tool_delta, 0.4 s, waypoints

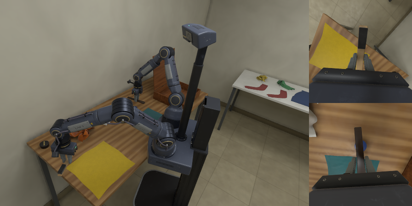R -62 885 1375, 0 100 0, 40 0 92, 27. L -372 839 652, 0 100 0, -100 0 7, 21. Base. Camera 1006, 6 55 83, 99 -11 0

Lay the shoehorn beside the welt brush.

R458477503501500447497 L500500500500500500496 B500500500
